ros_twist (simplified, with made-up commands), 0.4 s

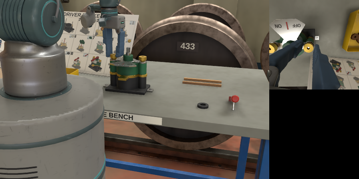R 485 -134 989, 0 -1 -100, 52 85 0, 34. Camera -670 -273 1251, 94 3 -33, 4 -100 1

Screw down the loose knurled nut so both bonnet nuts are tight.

twist: {linear: {x: -0.037, y: 0.002, z: -0.001}, angular: {x: 0.00, y: 0.01, z: 2.20}}
gripper: {position: 0.034}
